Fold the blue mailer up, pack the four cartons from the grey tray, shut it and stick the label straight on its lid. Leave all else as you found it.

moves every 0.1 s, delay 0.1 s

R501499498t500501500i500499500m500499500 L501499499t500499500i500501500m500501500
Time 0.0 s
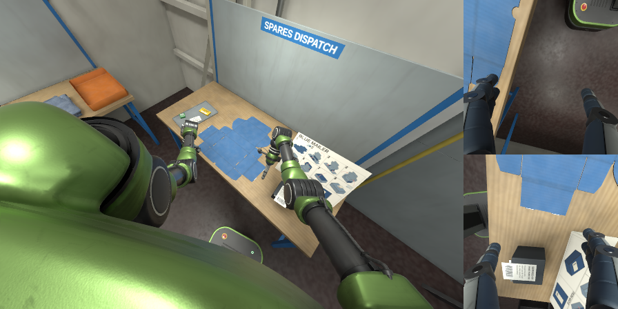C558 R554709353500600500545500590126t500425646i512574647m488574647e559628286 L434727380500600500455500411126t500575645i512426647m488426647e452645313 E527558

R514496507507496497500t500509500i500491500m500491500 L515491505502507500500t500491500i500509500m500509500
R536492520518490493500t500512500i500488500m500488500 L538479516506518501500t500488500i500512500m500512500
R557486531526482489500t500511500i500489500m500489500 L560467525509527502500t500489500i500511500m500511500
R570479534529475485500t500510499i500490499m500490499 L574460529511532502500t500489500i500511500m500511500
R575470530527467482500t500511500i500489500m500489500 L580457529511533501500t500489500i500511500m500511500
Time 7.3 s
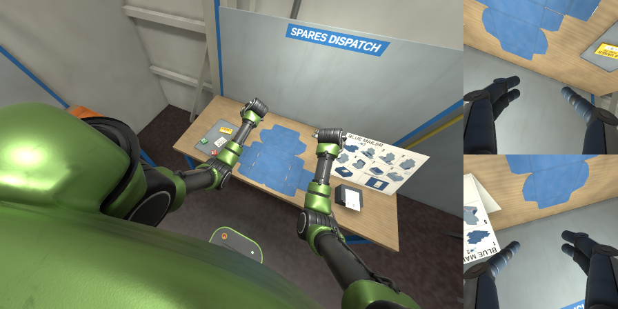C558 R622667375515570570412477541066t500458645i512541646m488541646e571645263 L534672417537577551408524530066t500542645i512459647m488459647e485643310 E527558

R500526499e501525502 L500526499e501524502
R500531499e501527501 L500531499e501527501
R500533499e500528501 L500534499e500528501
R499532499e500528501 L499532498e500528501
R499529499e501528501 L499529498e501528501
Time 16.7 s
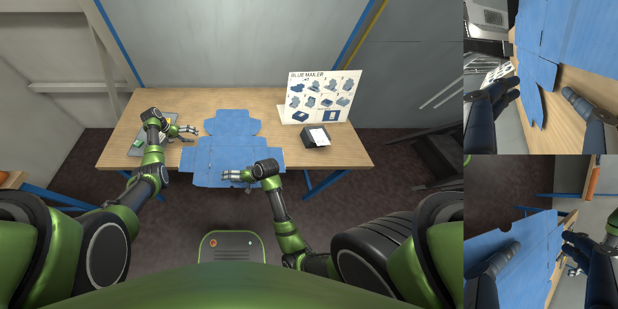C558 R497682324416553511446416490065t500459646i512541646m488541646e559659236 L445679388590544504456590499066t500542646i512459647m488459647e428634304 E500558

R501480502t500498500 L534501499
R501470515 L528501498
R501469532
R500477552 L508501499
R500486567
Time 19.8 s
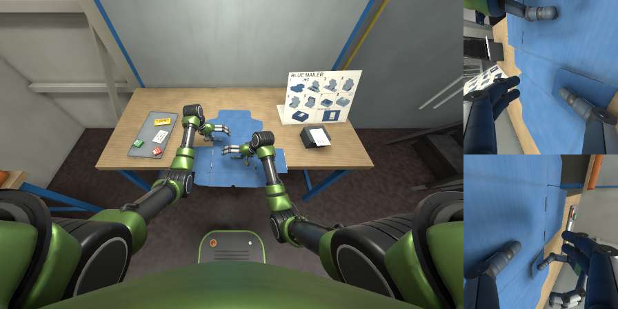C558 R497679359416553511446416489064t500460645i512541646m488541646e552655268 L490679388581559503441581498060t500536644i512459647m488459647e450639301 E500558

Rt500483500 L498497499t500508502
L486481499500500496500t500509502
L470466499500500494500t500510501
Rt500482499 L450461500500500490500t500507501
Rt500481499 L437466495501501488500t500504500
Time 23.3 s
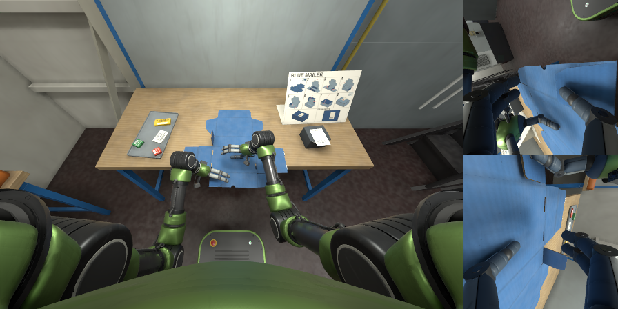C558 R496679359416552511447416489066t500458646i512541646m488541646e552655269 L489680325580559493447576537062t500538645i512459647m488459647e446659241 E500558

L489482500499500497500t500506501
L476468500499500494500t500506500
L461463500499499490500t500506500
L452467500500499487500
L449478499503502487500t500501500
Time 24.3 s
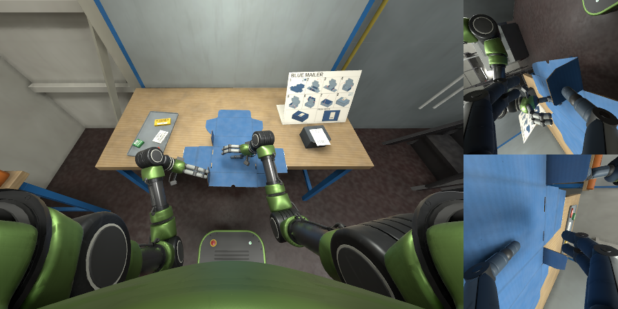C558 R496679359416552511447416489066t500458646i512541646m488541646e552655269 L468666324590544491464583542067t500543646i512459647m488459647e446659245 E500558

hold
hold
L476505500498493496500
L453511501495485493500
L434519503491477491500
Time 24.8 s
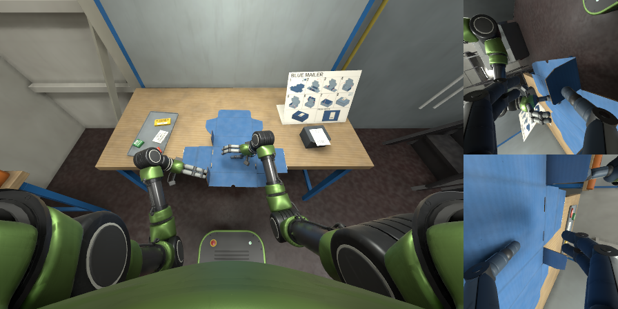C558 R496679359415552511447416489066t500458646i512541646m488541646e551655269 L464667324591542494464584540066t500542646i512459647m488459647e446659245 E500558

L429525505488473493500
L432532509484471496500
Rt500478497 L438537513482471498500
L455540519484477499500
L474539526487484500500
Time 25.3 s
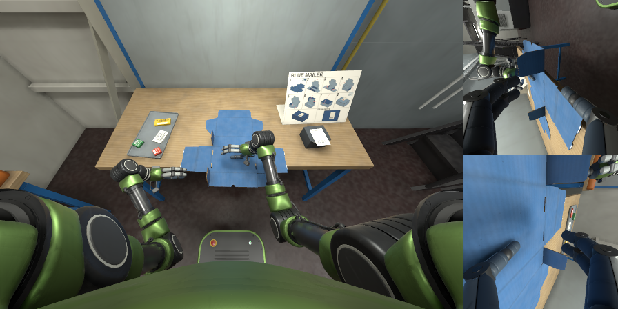C558 R496679359416552511447416489066t500458645i512541646m488541646e552655269 L438678328591536520462592510066t500542646i512459647m488459647e444659246 E500558

L493529533
L507513535
Rt500478498 L513488526501502503500
L515466514504506505500
L516448502510509506500
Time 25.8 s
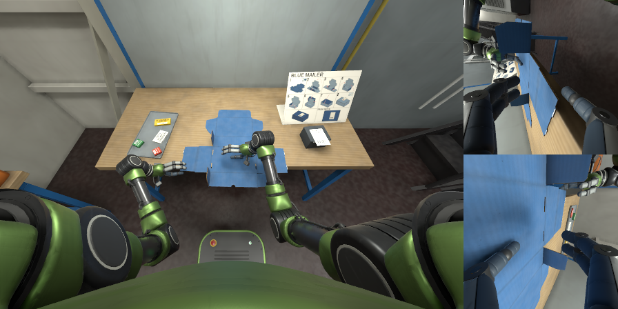C558 R496679359416552511447416490066t500458645i512541646m488541646e552655269 L436684339589538525461592500066t500542646i512459647m488459647e440658253 E500558

L520440495515511505500
L526438492518512500500
Rt500477499 L533441491518511496500
L541447492514507493500
L549453494509503494500t500498500
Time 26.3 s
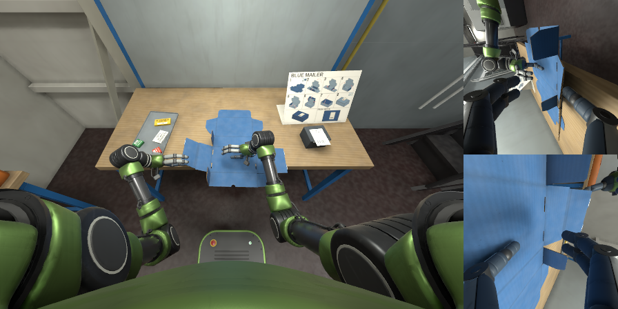C558 R496679359416552511447416489066t500458645i512541646m488541646e552655269 L445662338591536520459588523067t500543646i512459647m488459647e441658253 E500558

L556462496504502496500
L559470497502503499500
L556480497500503502500
Rt500478498 L548487498499503504500t500498500
L533493498
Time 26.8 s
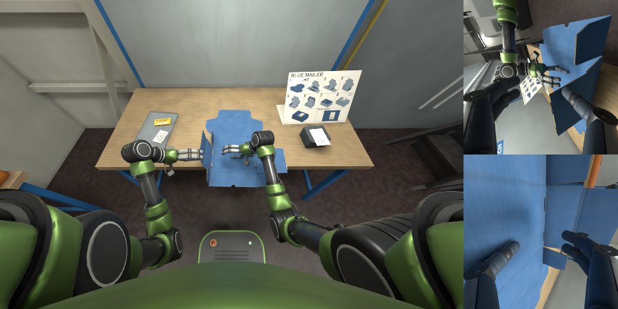C558 R496679359416552511447416489066t500458646i512541646m488541646e552655269 L466649337592533519462588530067t500543646i512459647m488459647e444659251 E500558

L518497499
hold
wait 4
L502500501
L502500502
hold
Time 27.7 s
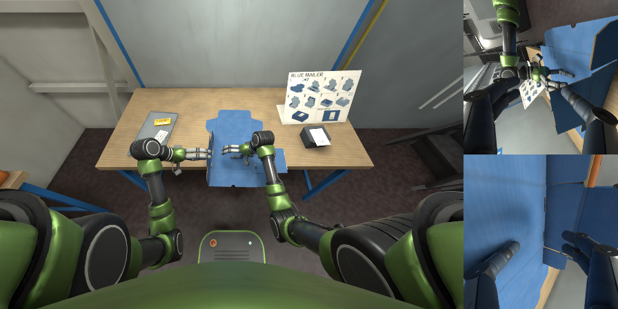C558 R496679359416552511447416489066t500458646i512541646m488541646e552655269 L472648336592536517461587529066t500542646i512459647m488459647e445659251 E500558

hold
hold
hold
L481505500503500499500t500500499
L460510499505500498500
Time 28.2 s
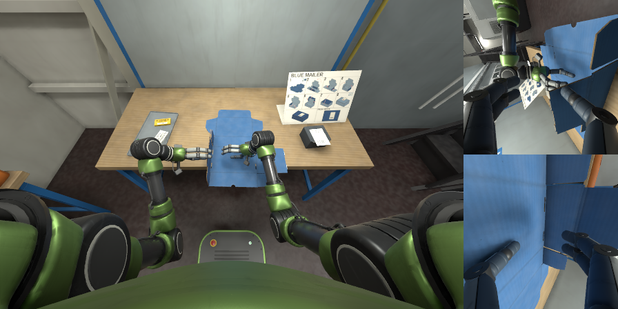C558 R496679359416552511447416489066t500458646i512541646m488541646e552655269 L472648337592536517461587529065t500541646i512459647m488459647e445659251 E500558

L444517498505502498500
R502504499 L440522495504503499500t500501500
R506494498500502500500 L450526483502502501500
R514483500499503500500 L465525469t500501501
R536481509498503501500 L498515463499503498500
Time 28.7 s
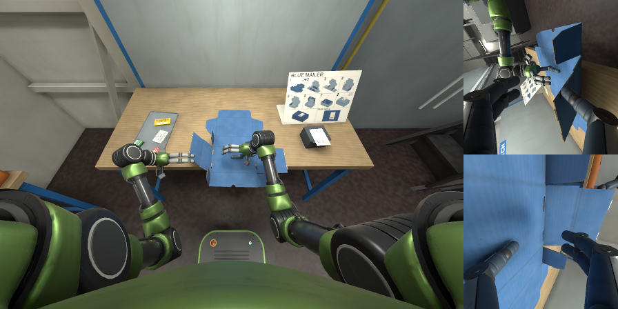C558 R497678359416552512447416490070t500454646i512541646m488541646e552655268 L452655334593533517463586535066t500542645i512459647m488459647e443658250 E500558

R558485520496501503500t500486498 L529503465498506493500
R574491529495500504500t500496499 L555496478495507491500
R582495534494499505500t500513501 L566496490493507492500
R584496536494499505500t500519501 L561503498493505494500
R584496536494499505500t500517501 L550510501495503496500
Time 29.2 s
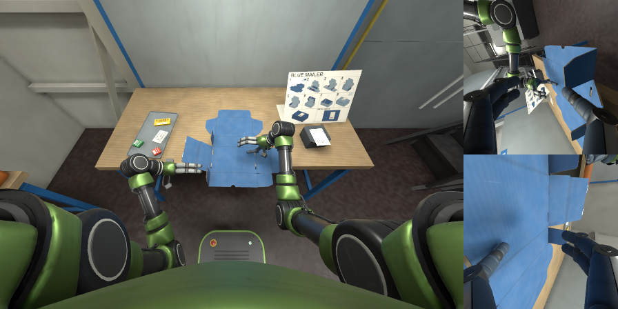C558 R520673368414549510450413496080t500444645i512541646m488541646e556653276 L465656324596526509472590533066t500542646i512459647m488459647e447659240 E500558

R584496536495499505500 L532510501
R582498535495499505500t500504500 L517508500
R572510534496500504500 L507508495
R559522531 L502511491
R538522522 L500515487
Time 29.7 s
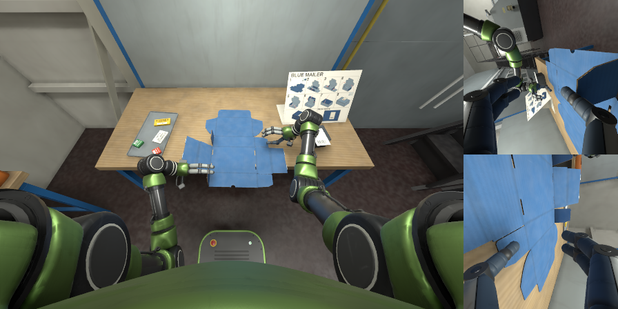C558 R551674382410543505457410502067t500457645i512541646m488541646e570642295 L476660324597524507475592530064t500540646i512459647m488459647e448659237 E500558

R518514512 L499516486
R496506504 L499513489t500503500
R479503501500500499500 L499506495500500500500t500504500
R469502500 L499495505
R467502500 L500484515499500501500t500504500
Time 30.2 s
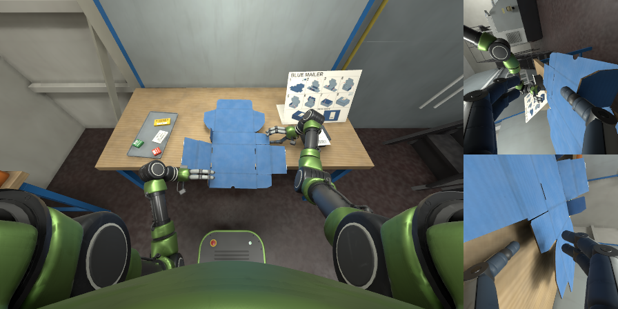C558 R555679387410543505457410502067t500457645i512541646m488541646e574636302 L476664320597524507475592530065t500541646i512459647m488459647e449658231 E500558

R475501500 L505473527498496503500
R485500500 L512468536496492507500
L524475548492485513500t500504500
R498500499 L534488558488480518500t500501500
L543507562486479520500t500499500
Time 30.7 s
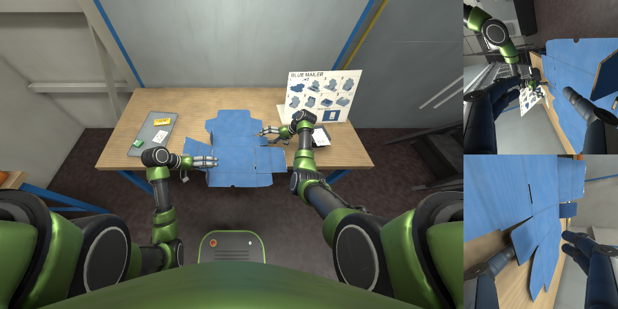C558 R547679387410544505456410502066t500458645i512541646m488541646e570638301 L480656333593533514464591521068t500544646i512459647m488459647e446659242 E500558

Rt500499501 L547522561486481520500t500498500
L549535556486484519500
L548542551487487518500
L541544542488489515500
L531543532489491510500
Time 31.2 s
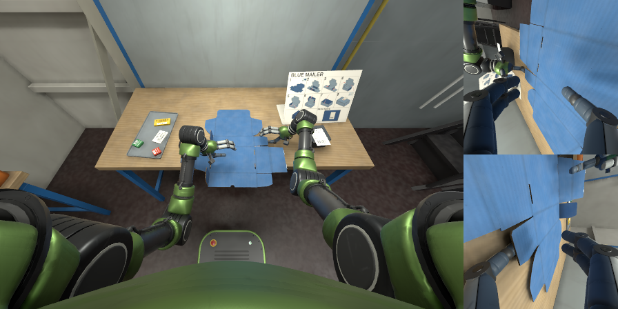C558 R547679387410544505456410502065t500459646i512541646m488541646e570638300 L498667356577560525440580493067t500543646i512459647m488459647e450656265 E500558

Rt500498500 L519540521491493505500
L510536513493494502500
Rt500497500 L503525506
hold
Rt500497500
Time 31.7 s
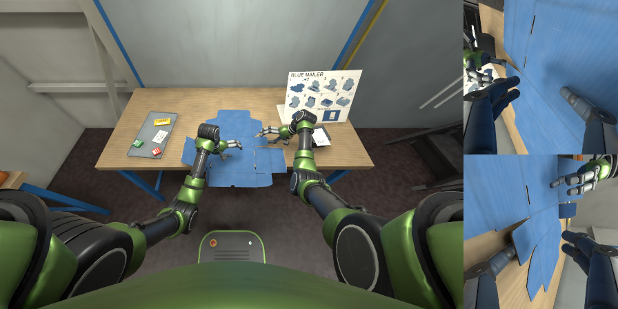C558 R547679387410544505457410502066t500459646i512541646m488541646e570638300 L504680364570567524436574480062t500538645i512459647m488459647e455653274 E500558

Lt500506501
Lt500508501
L501504500500500499500t500509501
Lt500511501
R495491500 Lt500512501
R487476500 Lt500513501
R473464500500500498500 Lt500514501
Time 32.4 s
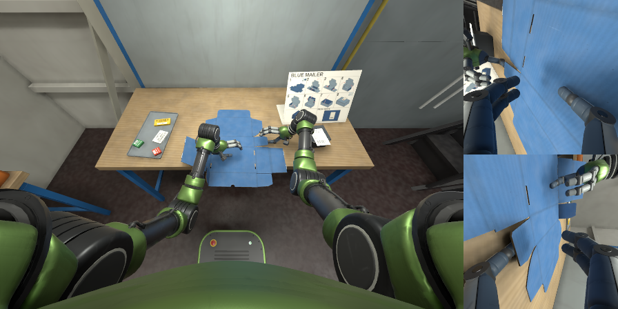C558 R547679387410543505457410502067t500457646i512541646m488541646e570638301 L504681365570567524436574479060t500537645i512459647m488459647e455653275 E500558

R459461500500500496500 Lt500515501
R446470499499500493500 Lt500515501
R438486500499500491500t500502499 Lt500516501
R438503500499500490500t500503499 Lt500517501
R445518501499500491500
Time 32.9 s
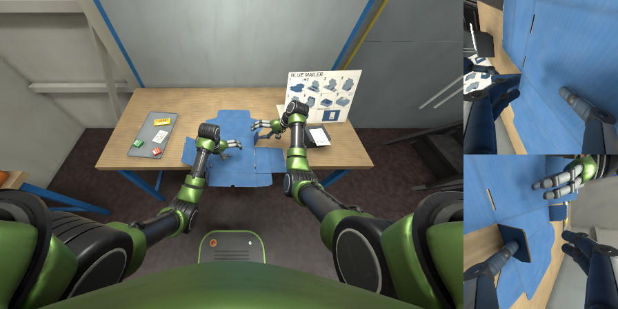C558 R532667387413549505451413503069t500455646i512541646m488541646e563639301 L504680365570567524436574479062t500538645i512459647m488459647e455653275 E500558

R457527501500500493500t500503500 L500506499t500518500
R468532501500500495500 Lt500518500
R478528500500500497500 Lt500519500
R488519500500500498500 Lt500520500
Lt500520499
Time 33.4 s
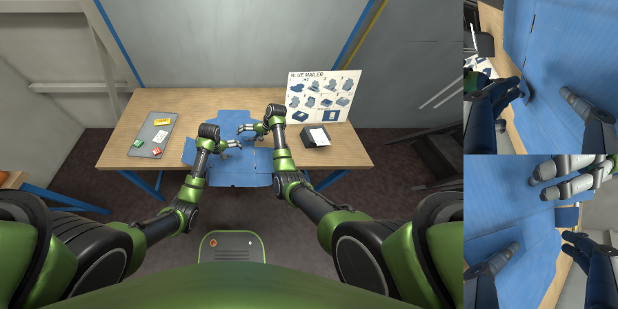C558 R515677388418558504442418503065t500459645i512541646m488541646e554640300 L504680365570567524436574479062t500539646i512459647m488459647e455653275 E500558

Rt500497501 Lt500521499
Rt500495501 Lt500521499
Rt500493502 Lt500521499
R504493499500500502500t500491502
R518475499500500504500t500490502 Lt500522499
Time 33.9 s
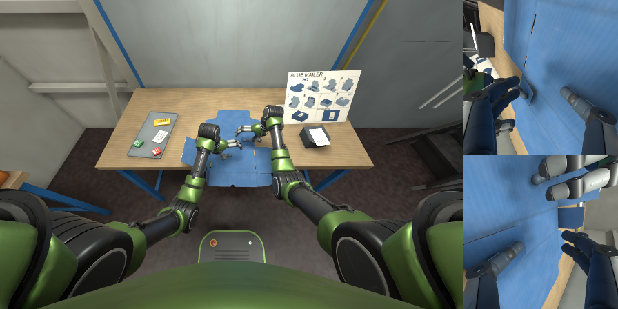C558 R514678388419559505441419503060t500464645i512541646m488541646e553640301 L504680365570567524436574479064t500540646i512459647m488459647e455653276 E500558

R536464498500500508500t500490501
R555461499501500511500t500494500 Lt500523498
R565471489503499513500
R569482473506497516500t500502499 Lt500524498
R563493454509495515500t500504499
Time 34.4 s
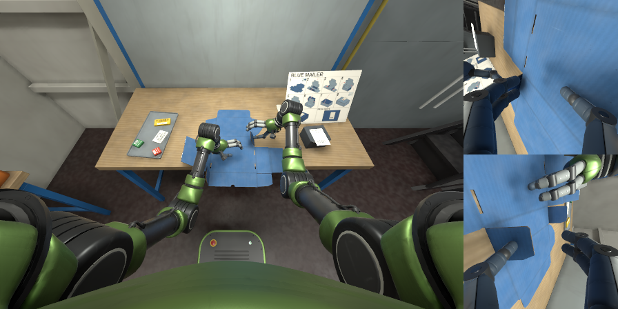C558 R531666386413549505451413502071t500453646i512541646m488541646e561640300 L505680365570567524436574479064t500540645i512459647m488459647e455653275 E500558

R554501437511494513500
R543507426512494510500 Lt500524498
R535511420512494507500t500501500
R529513417512494505500 Lt500524498
R525516416512493504500
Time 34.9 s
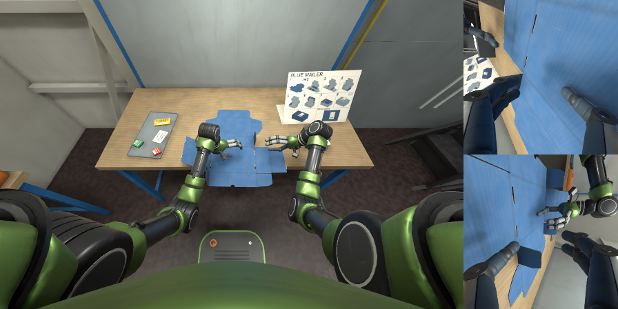C558 R551667361406534505465407485067t500457645i512541646m488541646e568651280 L504680365570567524436574479065t500541645i512459647m488459647e455653275 E500558

R520520416512490502500 Lt500525498
R514525417512486500500
R505532426510486499500
R495540442505488498500
R481537463500493497500
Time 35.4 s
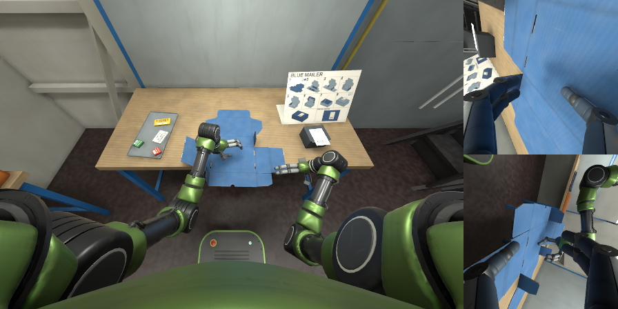C558 R558676329405532497471411466067t500457645i512541646m488541646e563658255 L505680366570567524436574479065t500541645i512459647m488459647e455653276 E500558

R465524482498497496500 Lt500526498
R460502494498499495500
R467478500
R472461502501501497500
R466451502503500496500
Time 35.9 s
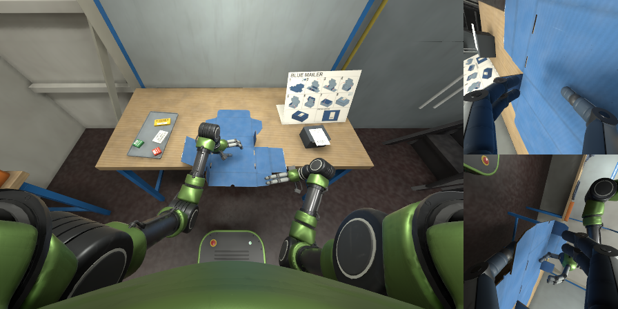C558 R547680323407537493467412466067t500457645i512541646m488541646e557659244 L505680366570567524436574479065t500541645i512459647m488459647e455653276 E500558

R452456503503499493500t500501500
R437469503501499489500t500502500 Lt500526498
R432490504499500486500
R435510503499501486500
R446525502499501488500
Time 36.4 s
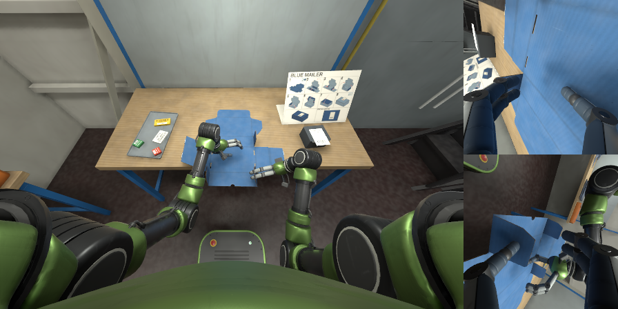C558 R526668324413549493456418464067t500457645i512541646m488541646e556659243 L505680366570567524436574479066t500542646i512459647m488459647e455653276 E500558

R459534501500500491500 Lt500526497
R473532500500500494500
R485521500
hold
Rt500499501
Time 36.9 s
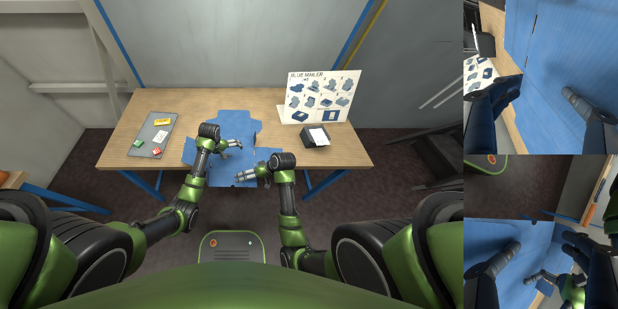C558 R513679324419558493447423465064t500460645i512541646m488541646e557659240 L505680366570567524436574479066t500542645i512459647m488459647e455653276 E500558

Rt500498501 Lt500526497
Rt500497501
R504493500500500501500t500496501
R514477500500500504500t500495500
R528466500500500507500t500495500
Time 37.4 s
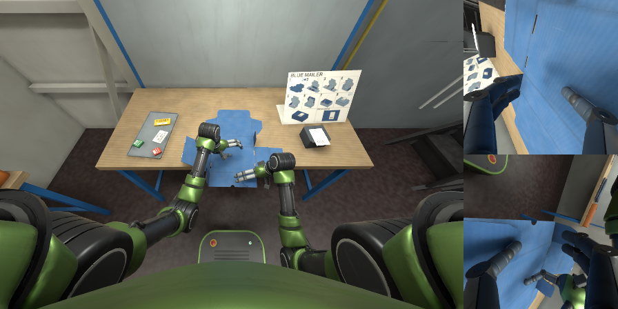C558 R514678324419558493447423465064t500460646i512541646m488541646e557659240 L505679366570567524436574479066t500542645i512459647m488459647e455653276 E500558

R541463500499501511500t500496500 Lt500527497
R548471498501500512500
R551481497504497512500t500501500
R543490496506495510500
R528496497
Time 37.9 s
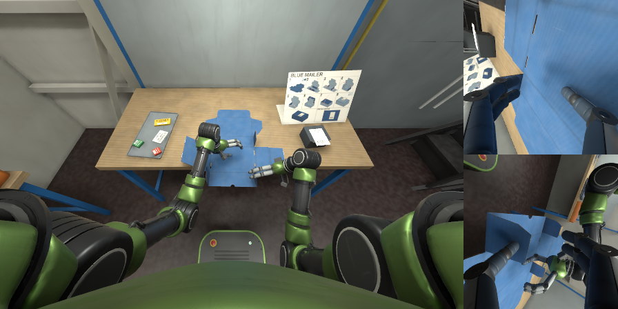C558 R530666324412546494459417463068t500456646i512541646m488541646e556659243 L505679366570567524436574479066t500542645i512459647m488459647e455653276 E500558

hold
hold
hold
hold
hold
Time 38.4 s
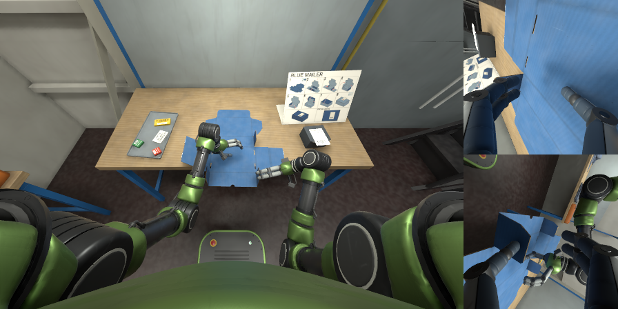C558 R535666323410543493463416459067t500457646i512541646m488541646e556659243 L505679366570567524436574479066t500542645i512459647m488459647e455653276 E500558

hold
R499500501
R498500502
hold
hold
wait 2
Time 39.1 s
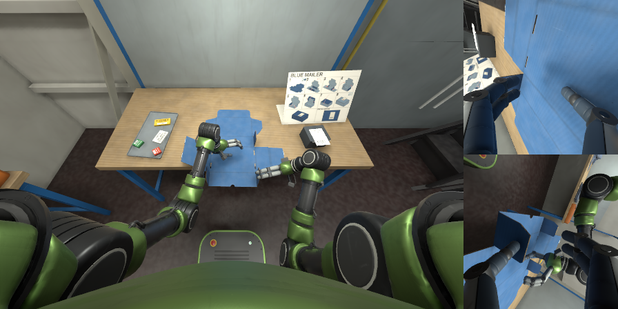C558 R535666324410543493463416459067t500457646i512541646m488541646e556659244 L505679366570567524436574479066t500542645i512459647m488459647e455653276 E500558

R512513494496500513500t500492499i500509500m500509500 L497511499
R522526489492501525500t500483499i500517500m500517500 L496513500500499500500
R524545488487501531500t500482500i500518500m500518500
R517553491486501527500i500513500m500513500 L496513500t500528497
R508544495489500518500
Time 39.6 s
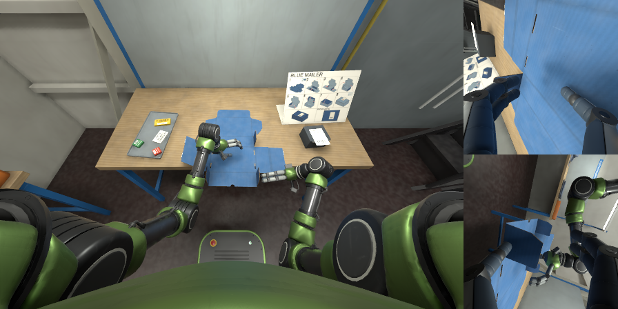C558 R540674321403520490484407467099t500442645i512557647m488557647e556659244 L504680366570567525436574479065t500541645i512459647m488459647e455653276 E500558

hold
hold
Lt500530497
R499501501
hold
Lt500531497
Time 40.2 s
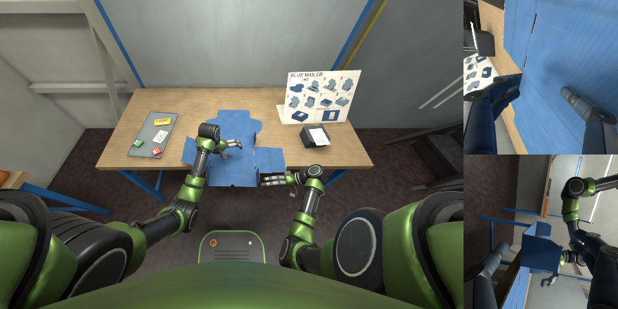C558 R542682320401508489495403475106t500438646i512561647m488561647e557659245 L504680366570567525436574478064t500540645i512459647m488459647e455653276 E500558

R497500501
R486500502499500501500
R474499503498500502500
R464499503497499503500 Lt500532496
R462497503497499503500
R467491501499499504500
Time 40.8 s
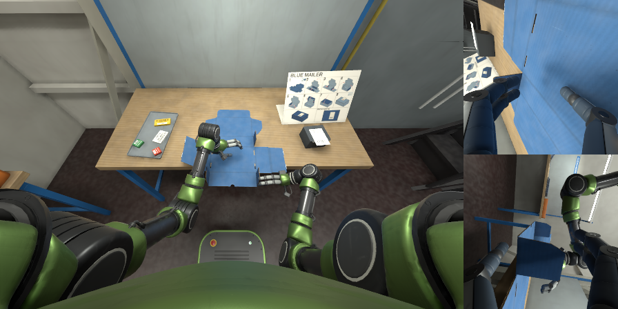C558 R534682320401506488497403477106t500438646i512561647m488561647e556659244 L504680366570567525436574478064t500540645i512459647m488459647e455653276 E500558

R476483499501500504500
R484475498502502502500
R490469500502504498500 Lt500533496
R493465505501504495500
R494464511501504493500
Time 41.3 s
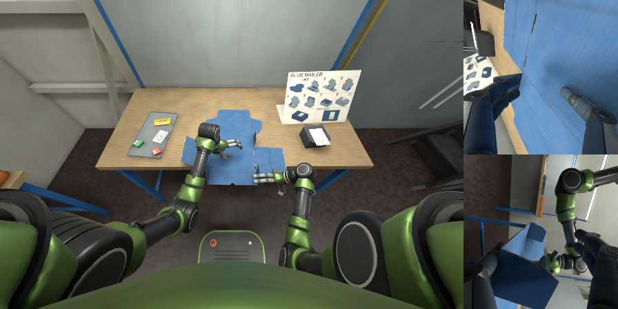C558 R526674320401504490499403476109t500435645i512561647m488561647e555659240 L504680366570567525436574478064t500540645i512459647m488459647e455653276 E500558

R494466517501504493500t500505501
R495469523501505493500t500507502 Lt500533495
R495474529501505493500t500508502 Lt500534495
R496480531501504493500
R496487525t500506501
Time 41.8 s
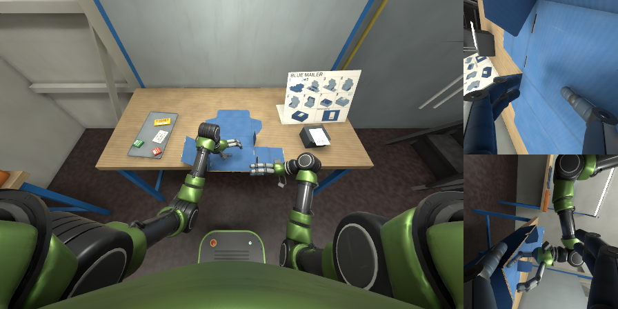C558 R525662327401513496488404476107t500437645i512561647m488561647e556659244 L504680366570567525436574478065t500541645i512459647m488459647e455653276 E500558

R498494516
hold
hold
R499501503500500499500t500499500
Rt500498500
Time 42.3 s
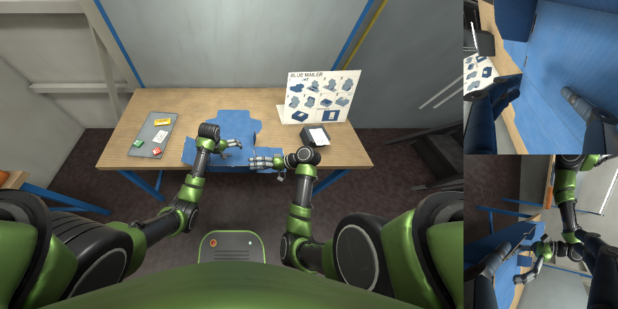C558 R524660332401516498485404476101t500443646i512561647m488561647e557659249 L504680366570567525436574478065t500541645i512459647m488459647e455653276 E500558

Rt500497500
Rt500496500
R503505497501499501500t500507499i500492500m500492500 Lt500534495
R509511488501498502500t500509499i500488500m500488500
R519516482502497503500t500509499i500488500m500488500
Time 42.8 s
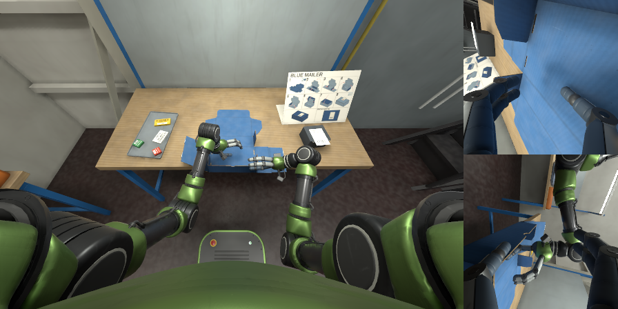C558 R524660331401516497485404476096t500445646i512557647m488557647e557659249 L504680366570567525436574478065t500541645i512459647m488459647e455653276 E500558

R530518480503498503500t500511500i500488500m500488500
R539516488505500501500t500512500i500488500m500488500
R545511503507503499500t500512500i500488500m500488500
R540504526508504496500t500512500i500488500m500488500
R528497551508504493500t500512500i500488500m500488500
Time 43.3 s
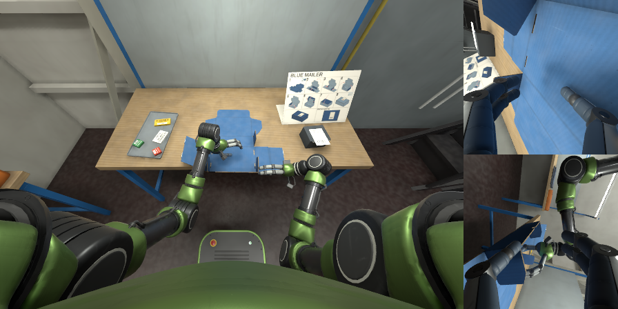C558 R537665327401514498487405470061t500461646i512539647m488539647e557659245 L504680366570567525436574478065t500541645i512459647m488459647e455653276 E500558

R515494570507504491500t500512500i500488500m500488500
R505496581507503492500t500504499i500497499m500497499
R500501585506502493500t500513496i500490498m500490498
R498507586506502495500t500502500i500498500m500498500
R497512586506501496500t500510498i500492499m500492499
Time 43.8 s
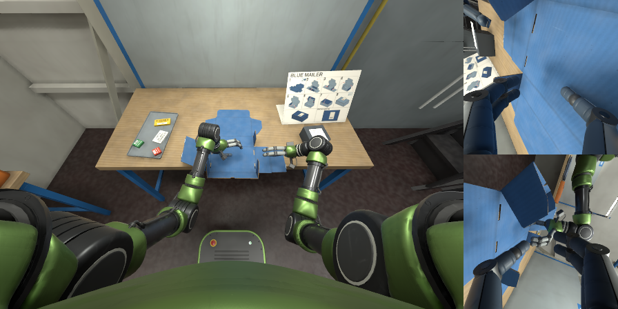C558 R543664355403523504477410462033t500476644i512526646m488526646e564656265 L504680366570567525436574478065t500541645i512459647m488459647e455653276 E500558

R496515586506501497500t500497502i500500501m500500501
R496516585506501497500t500497501
R496516585506501497500
R488515576506502497500
R475513561
